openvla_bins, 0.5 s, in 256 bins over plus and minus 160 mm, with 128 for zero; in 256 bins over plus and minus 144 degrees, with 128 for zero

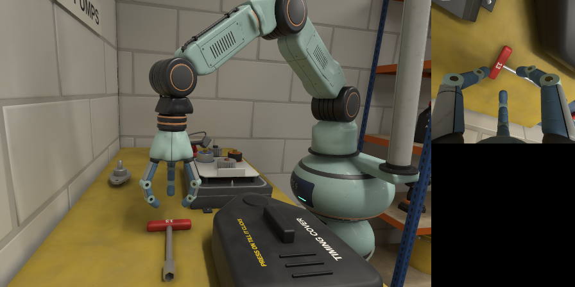R -97 117 525, -5 98 20, 18 21 -96, 54, tips 0 -35 147, 30 17 147, -30 17 146. Base. Camera 1161, 5 -98 -21

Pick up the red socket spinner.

125 163 138 128 128 128 96 128 128 128 128 128 128 128 128 128 128 128 128
